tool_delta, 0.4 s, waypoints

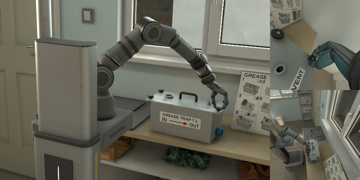R 383 519 1566, 0 100 1, 81 0 -58, 20, tips 13 24 104, 18 56 105, 3 56 105. Base. Camera 692, 1 28 96, 100 -3 0

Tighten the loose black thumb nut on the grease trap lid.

R500499500499499512486t502509498i499493498m500498499 B500500500
